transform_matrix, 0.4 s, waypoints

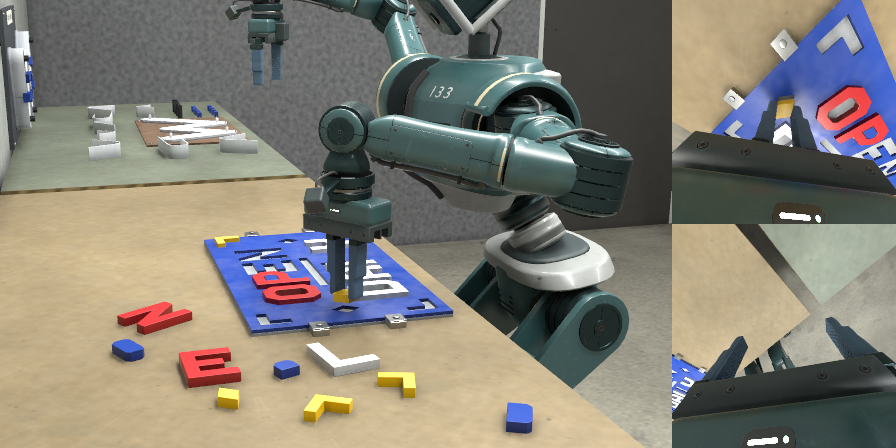R 301 -474 230, 0 0 -100, -51 -86 0, 110. L 381 389 39, 1 0 -100, 56 -83 0, 20. Base. Camera 711 1513 422, -26 -93 -25, -96 27 0
right matrix: 0.862 -0.507 0.000 0.301 -0.507 -0.862 -0.003 -0.474 0.001 0.003 -1.000 0.230; gripper: 0.110
left matrix: 0.831 0.557 0.007 0.381 0.557 -0.831 -0.001 0.389 0.005 0.005 -1.000 0.039; gripper: 0.020
base: 0.000 0.000 0.000

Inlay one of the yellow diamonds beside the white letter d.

left matrix: 0.830 0.557 0.007 0.381 0.557 -0.830 -0.001 0.389 0.006 0.004 -1.000 0.030; gripper: 0.015
